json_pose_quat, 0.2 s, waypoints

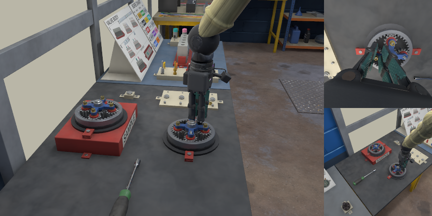R 633 -292 73, 1 0 -100, 5 100 0, 15. Base. Camera 456 475 509, 32 -82 -47, -93 -36 0
{"arm": {"position": [0.633, -0.292, 0.073], "rotation": [0.004, 0.027, 1.000, 0.000], "gripper": 0.015}, "base": [0.000, 0.000, 0.000]}

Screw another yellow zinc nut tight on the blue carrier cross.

{"arm": {"position": [0.633, -0.302, 0.072], "rotation": [0.003, -0.216, 0.976, 0.001]}}
